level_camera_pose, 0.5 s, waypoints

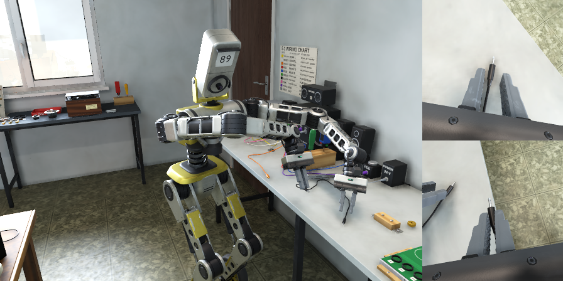R 329 579 1119, 17 82 -55, -96 0 -30, 9. L 472 653 1063, -28 82 -50, -87 -1 49, 23. Base. Camera 698, -1 33 95, 100 4 0
R582645530517582445404500470009 L618663516472582450413499549023 B500500500

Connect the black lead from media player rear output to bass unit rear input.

R582645530517582445404500471000 L617671514472582450413500549023
